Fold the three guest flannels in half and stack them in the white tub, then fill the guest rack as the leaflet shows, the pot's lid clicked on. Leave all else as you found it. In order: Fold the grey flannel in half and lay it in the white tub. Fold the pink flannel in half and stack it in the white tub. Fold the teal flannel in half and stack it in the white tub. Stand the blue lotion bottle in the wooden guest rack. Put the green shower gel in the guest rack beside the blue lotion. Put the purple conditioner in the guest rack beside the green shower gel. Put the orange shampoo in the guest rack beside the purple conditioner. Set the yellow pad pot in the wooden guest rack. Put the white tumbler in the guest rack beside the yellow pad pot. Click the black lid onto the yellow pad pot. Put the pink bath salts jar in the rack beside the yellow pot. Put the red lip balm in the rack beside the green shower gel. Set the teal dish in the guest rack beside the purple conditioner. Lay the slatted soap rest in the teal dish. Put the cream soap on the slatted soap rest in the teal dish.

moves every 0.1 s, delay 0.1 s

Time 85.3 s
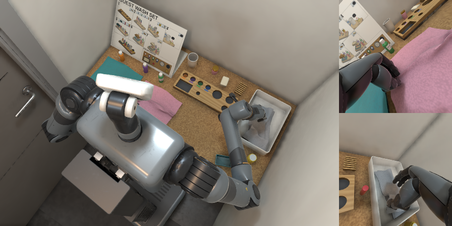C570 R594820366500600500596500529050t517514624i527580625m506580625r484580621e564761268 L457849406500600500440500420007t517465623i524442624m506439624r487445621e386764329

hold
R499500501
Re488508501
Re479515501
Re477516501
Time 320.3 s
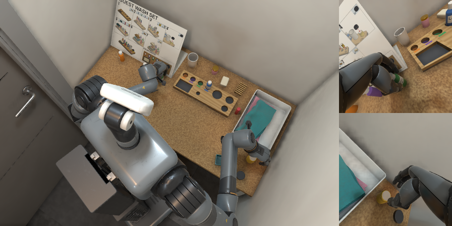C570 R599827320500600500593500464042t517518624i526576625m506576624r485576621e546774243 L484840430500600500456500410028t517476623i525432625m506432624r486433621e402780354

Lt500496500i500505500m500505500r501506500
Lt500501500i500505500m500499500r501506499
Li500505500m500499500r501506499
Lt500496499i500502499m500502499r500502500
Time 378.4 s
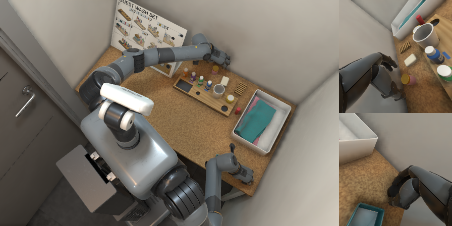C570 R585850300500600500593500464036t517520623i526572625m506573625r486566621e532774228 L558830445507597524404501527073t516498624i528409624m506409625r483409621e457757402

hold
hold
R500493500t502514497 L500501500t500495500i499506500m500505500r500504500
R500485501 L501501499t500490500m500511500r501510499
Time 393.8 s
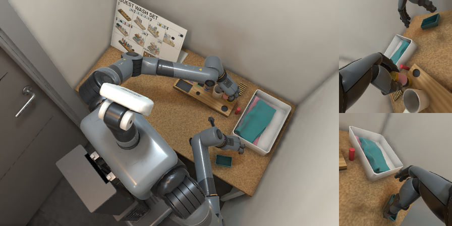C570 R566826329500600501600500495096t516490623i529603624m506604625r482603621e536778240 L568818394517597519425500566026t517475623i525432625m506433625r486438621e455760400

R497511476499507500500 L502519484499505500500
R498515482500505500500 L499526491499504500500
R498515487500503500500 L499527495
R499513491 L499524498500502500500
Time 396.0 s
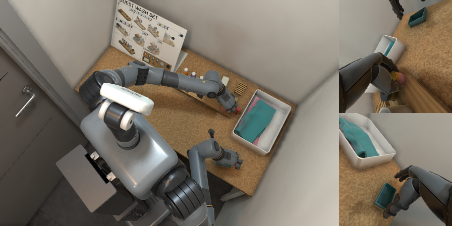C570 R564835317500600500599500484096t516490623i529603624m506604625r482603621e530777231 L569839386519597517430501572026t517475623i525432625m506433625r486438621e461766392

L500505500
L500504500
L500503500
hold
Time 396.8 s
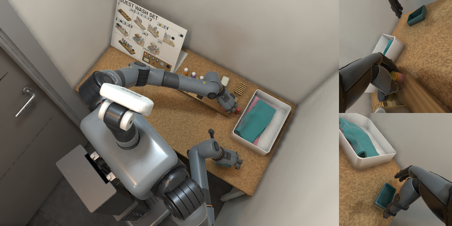C570 R564835317500600500599500484096t516490623i529603624m506604625r482603621e530777231 L569841386519597517430501572026t517475623i525432625m506433624r486438621e462766391

Lt503485497i499510497
hold
Lt503487498i499509498m500504499
Lt501495499i500504499m500502499
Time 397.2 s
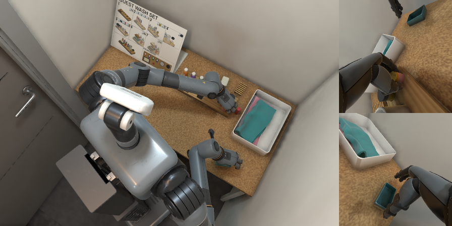C570 R564835317500600500599500484096t516490623i529603624m506604625r482603621e530777231 L569841386519597517430501572026t517476624i525432625m506433624r486438621e462766391

Lt499500500i500499500m500499500
Lt499501499i500499500m500498500r500499500
Lt500501499i500498500m500498500r500497500
Lt500502500i500498500m500497500r500496500
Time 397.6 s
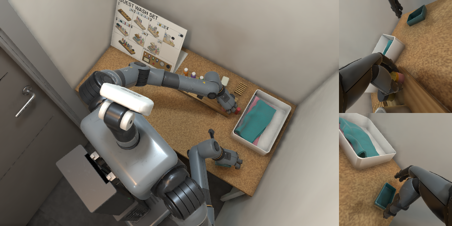C570 R564835317500600500599500484096t516490623i529603624m506604625r482603621e530777231 L569841386519597517430501572029t517477624i526431625m506432624r486438621e462766391

Lt500504500i500495500m500495500r499494500
Lt500508500i501491500m500491500r499486500
Lt500506500r499489500
Li500496500r499491500
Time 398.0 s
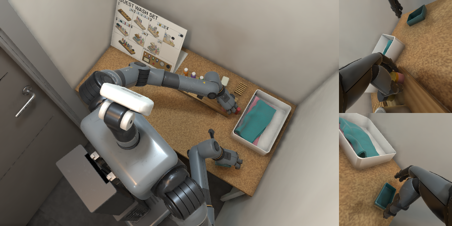C570 R564835317500600500599500484096t516490623i529603624m506604625r482603621e530777231 L569841386519597517430501572042t517483623i526424625m506425625r485427621e462766391

hold
hold
hold
hold
R500501500 L499494500
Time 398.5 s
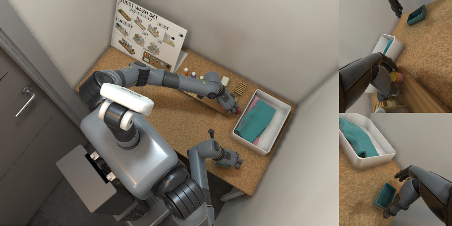C570 R564835317500600500599500484096t516490623i529603624m506604625r482603621e530777231 L569841386519597517430501572047t516485623i526422625m506422624r485421621e462766391

R500502500 L499488500
R499502500 L500482500
R499503499 L500479500500499500500
R499504499 L502480500500495500500
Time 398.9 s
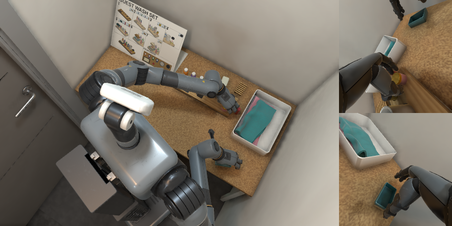C570 R564836317500600500599500484096t516490623i529603624m506604625r482603621e530777231 L569835386519597517430501572047t516485623i526422625m506422624r485421621e460765393

R499504499 L503484499499492500500
R499504500 L505489498498489501500
R500504500 L506494499498486501500
R500503500 L506497498498485501500
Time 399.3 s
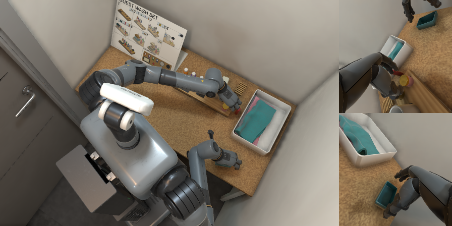C570 R564838316500600500599500484096t516490623i529603624m506604625r482603621e529777231 L570829386515597518421501561047t516485623i526422625m506422624r485421621e459766392

R500503500 L506498498498484501500
R500504500 L506497498498484501500
R500504500 L506497499498484501500
R500503500 L506498498498484501500
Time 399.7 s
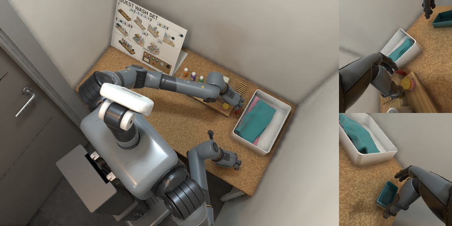C570 R564839316500600500599500484096t516490623i529603624m506604625r482603621e529777231 L573828385509598517409502541047t516485623i526422625m506422624r485421621e459770387

R500503500 L506498498498484501500
R500503500 L506498499499485501500
R500503500 L506498499499485500500
R500503500 L506498498498484500500
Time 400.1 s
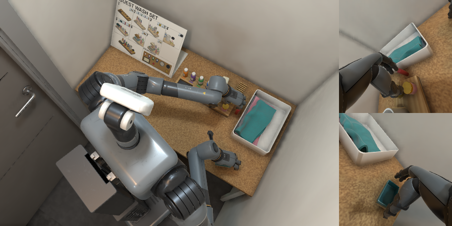C570 R564841316500600500599500484096t516490623i529603624m506604625r482603621e529777231 L575827385504599515402501518047t516485623i526422625m506422624r485421621e462773381

R500503500 L506499498498484500500e507502492
R500503500 L506499499498485500500e507498498
R500504500 L506500500498485500500e508496500
R500504500 L506500500498485499500e508496499
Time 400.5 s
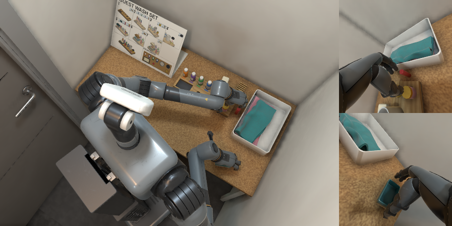C570 R564842316500600500599500484096t516490623i529603624m506604625r482603621e529777232 L578827384500599512400501495047t516485623i526422625m506422624r485421621e465772379

R500503500 L506501499498485499500e508496499
R500503500 L506501500498484499500e508497499
R499503500 L506501499498484499500e508499494
R500503500 L506500499497484499500
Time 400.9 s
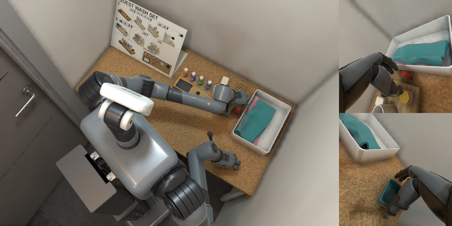C570 R564844316500600500599500484096t516490623i529603624m506604625r482603621e529778232 L580828384499600509404502471047t516485623i526422625m506422624r485421621e468771378

R500503499 L506500500497484499500
R500503500 L506500500498485498500
R499503500 L506500499498485498500
R500503500 L505501499498484499500
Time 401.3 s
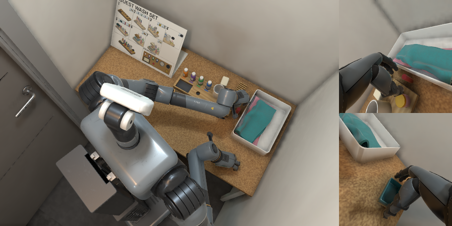C570 R564845316500600500599500484096t516490623i529603624m506604625r482603621e529778232 L583828384500600504414502450047t516485623i526422625m506422624r485421621e473772372

R500503500 L505501500498484499500
R500503500 L505501500498486499500
R500502500 L504500499499489499500
R500501500 L503500499499492500500e508495498
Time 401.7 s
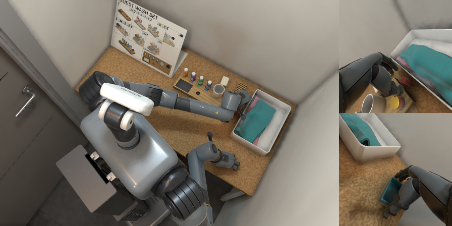C570 R564846316500600500599500484096t516490623i529603624m506604625r482603621e528778232 L585828383500600501426501433047t516485623i526422625m506422624r485421621e476771368

R499501500 L502500500499495500500
hold
hold
hold
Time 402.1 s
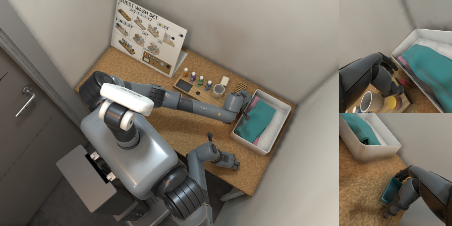C570 R564847316500600500599500484096t516490623i529603624m506604625r482603621e528778233 L586828383500600499432500427047t516485623i526422625m506422624r485421621e479769368

L500501500500498500500t500494500i500505500m500505500r500505500e501498503
L500502500500497500500e503496504
L500502500500496500500i499505500m500505500r500505500e504496502
L500503499500495500500i500502500m500501500r500503500e504496500
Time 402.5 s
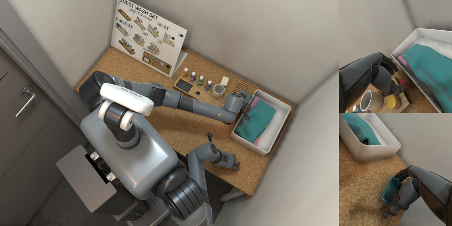C570 R564847316500600500599500484096t516490623i529603624m506604625r482603621e528778233 L586829383500600499434500425038t516481623i526426625m506426624r485425621e479768369

L500504499500494500500t501493499i500504499m500502500e506496499
L500505499500493500500t501500500i500502500m500501500e506496498
L501506499500495500500t501495499i500504499m500502499e506496498
L500508500500497500500t500502500i500499500m500501500e505496499
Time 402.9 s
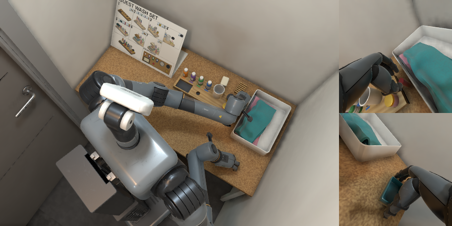C570 R564847316500600500599500484096t516490623i529603624m506604625r482603621e528778233 L586831383500600499441500419032t517477623i526429625m506428624r485427621e481767368

L500509501m500500501e504497500
L500510500m500499501e503497500
L500510500e503498500
L500509500t500501501e503497500
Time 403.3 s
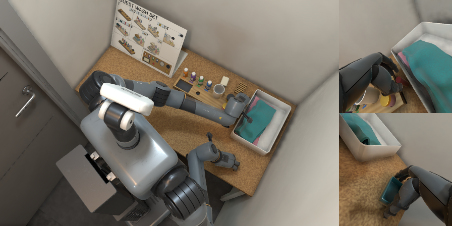C570 R564847316500600500599500484096t516490623i529603624m506604625r482603621e528778233 L586836383500600500442500418033t517478623i526428624m506428625r485427621e484765368

L500509500e503497500
L500508500e503497500
L499506500e502498501
L500503500e502498502
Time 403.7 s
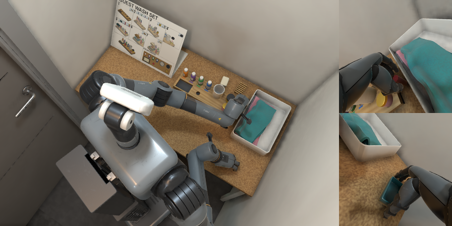C570 R564847316500600500599500484096t516490623i529603624m506604625r482603621e528778233 L586839383500600499442500418034t517479624i526428624m506428625r485427621e485764368

L500501501
hold
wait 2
Rt501508501i499494500m500495500r500495500 Lt500494500i500504501m500506500r500505500
hold
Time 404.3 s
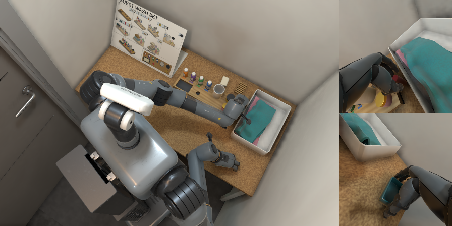C570 R564847316500600500599500484096t516490623i529603624m506604625r482603621e528778233 L586839383500600499442500418034t517479624i526428624m506428625r485427621e485763368

Ri500495500m500495500r500495500 Lt500494500i500505500m500506500r500505500
Rt500504500i500495500m500495500r500495500 Lt500495500i499507500m500506500r500505500
Rt500504500i499495500m500495500r500495500 Lt500496500i499507500m500506500r500505500
Ri500495500m500495500r500495500 Lt500495500i499506500m500506500r500505500
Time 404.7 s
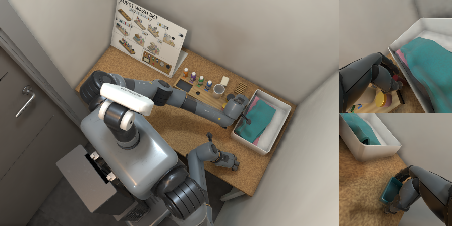C570 R564847316500600500599500484080t517499624i528595625m506597625r483596621e528778233 L586839383500600499442500418019t517471624i525435625m506436625r486434621e485763368

Rt500499500i500501500m500495500r500495500 Lt500495499i499507499m500506499r500505500
Ri500501500m500495500r500495500 Lt500500499i500502499m500506499r500505500
Rt500503500i500497500m500501500r500495500 Lt500495499i500504499m500501499r501508500
Rt500511501i499493501m500499500 Lt501489497i500505498m500501499
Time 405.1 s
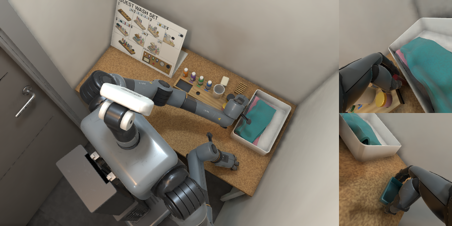C570 R564847316500600500599500484079t517498624i528594625m506593625r483591621e528778233 L586839383500600499442500418014t517471624i525440625m506441625r486440621e485763368

Rt500517501i499491501m500498500 Lt501483495i499508497m500502498
Rt500517501i499491501m500496500 Lt502484495m500504498
Rt501515501 Lt501490497i499506498
Rm500495500
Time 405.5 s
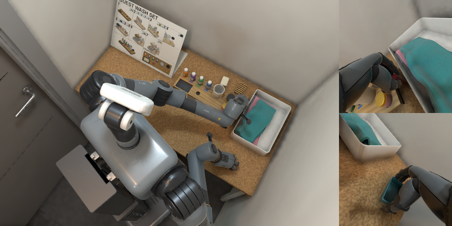C570 R564847316500600500599500484075t516502624i528593625m506594625r484588621e528778233 L586839383500600499442500418011t517468623i525440625m506440625r487446621e485763368

hold
hold
L500495500
L499488500
L499481500
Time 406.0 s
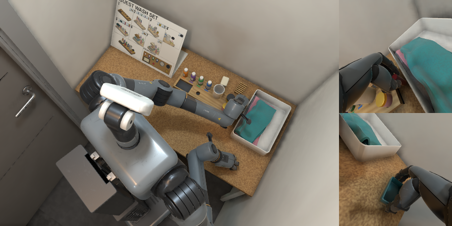C570 R564847316500600500599500484075t516502624i528593625m506594625r484588621e528778233 L586838383500600499442500418012t516468623i525440625m506440625r487446621e484764370

L499476500
Rt503514501 L498472501
L495472502t502489497i499507498
L489477502t502488497i499508498
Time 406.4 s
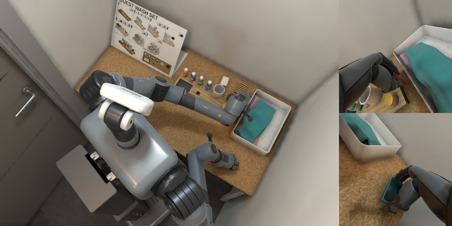C570 R564847316500600500599500484075t517502624i528593625m506594625r484588621e528778232 L586827383501600499442500418012t516468623i525440625m506440625r487446621e481764375

L482485503500499500500t503486496i499509497m500505498
L476492505e478507517
L471496506
L468498507t502486496
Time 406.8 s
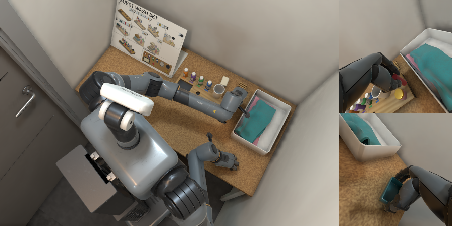C570 R564847316500600500599500484075t517502624i528593625m506594625r484588621e528778232 L577821385501600500443501418011t517468623i525440625m506440625r487446621e471767382

L468499507500499501500
L468500507
L469501508
L470502511499499501500
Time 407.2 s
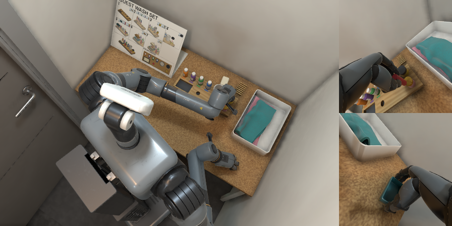C570 R564847316500600500599500484075t518502624i528593625m506594625r484588621e528778232 L565820387501600500444501417011t517468623i525440625m506440625r487446621e461770386

L472503514499498501500e473500511
L473504517500498500500t502488497i499508498
L474505519t501490498i499507498m500504499
L475505520500498500500
